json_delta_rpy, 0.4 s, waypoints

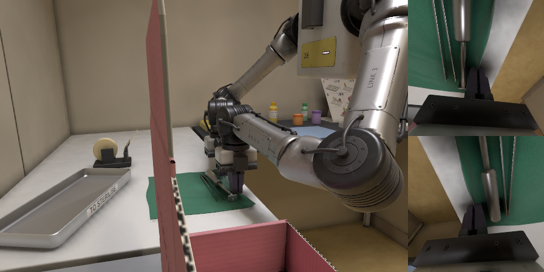R 358 -6 26, 0 -1 -100, 99 13 0, 2. L 340 121 24, 0 0 -100, -99 -13 0, 2. Base. Camera 464 819 313, -7 -97 -21, -100 7 -3

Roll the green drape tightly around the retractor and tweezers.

{"right": {"position": {"x": 30.4, "y": 5.6, "z": 18.7}, "rotation": {"roll": -0.7, "pitch": 6.7, "yaw": 3.3}, "grip": 0.00}, "left": {"position": {"x": 14.8, "y": 2.9, "z": 15.0}, "rotation": {"roll": -1.0, "pitch": 8.1, "yaw": 3.6}, "grip": 0.00}}
